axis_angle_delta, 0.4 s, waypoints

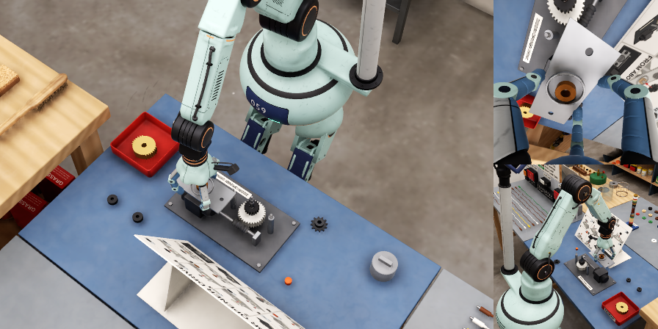R 427 55 157, 1 0 -100, 100 0 1, 80, tips 0 -58 146, 35 25 146, -35 25 146. Base. Camera 1095 720 1711, -43 -33 -84, -60 80 0

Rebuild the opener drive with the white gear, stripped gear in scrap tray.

position: -5.1 8.3 0.0; rotation: 0.75 0.66 0.03 0.8; gripper: 6.5; thumb: 0.0 1.7 -0.1; index: -0.6 -1.1 -0.2; middle: 0.6 -1.1 -0.2
base: -0.1 0.0 0.0
